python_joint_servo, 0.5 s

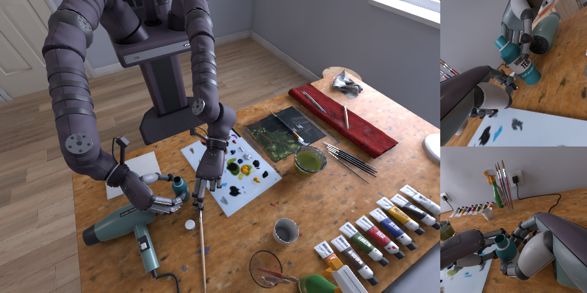R joints 17 77 3 32 46 45 -29, 829 -210 71, 5 78 -63, 100 -7 0, 38, tips 15 13 140, 21 66 141, 4 66 141, -12 60 136, -27 62 121. L joints -17 99 -5 17 34 20 -62, 844 -134 -1, 31 -20 -93, -66 66 -36, 3, tips 35 -88 105, 21 -109 141, 4 -103 140, -9 -29 61, -22 -30 56. Torso joints 533. Camera 1102 -213 600, -53 27 -80, 47 88 -1
right.servo_j([0.294, 1.338, 0.049, 0.564, 0.801, 0.777, -0.506])
right.gripper.move(0.038)
right.move_thumb(0.015, 0.013, 0.140)
right.move_index(0.021, 0.066, 0.141)
right.move_middle(0.004, 0.066, 0.141)
right.move_ring(-0.012, 0.060, 0.136)
right.move_little(-0.027, 0.062, 0.121)
left.servo_j([-0.289, 1.731, -0.084, 0.300, 0.587, 0.348, -1.075])
left.gripper.move(0.003)
left.move_thumb(0.035, -0.088, 0.105)
left.move_index(0.021, -0.109, 0.141)
left.move_middle(0.004, -0.103, 0.140)
left.move_ring(-0.009, -0.029, 0.061)
left.move_little(-0.022, -0.030, 0.056)
torso.move(0.533)

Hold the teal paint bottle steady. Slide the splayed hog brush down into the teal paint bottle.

right.servo_j([0.294, 1.340, 0.049, 0.562, 0.801, 0.778, -0.506])
right.gripper.move(0.023)
right.move_thumb(0.015, 0.016, 0.140)
right.move_index(0.021, 0.063, 0.140)
right.move_little(-0.027, 0.063, 0.121)
left.servo_j([-0.275, 1.840, -0.042, 0.126, 0.458, 0.400, -0.984])
left.move_thumb(0.035, -0.088, 0.106)
left.move_index(0.021, -0.110, 0.141)
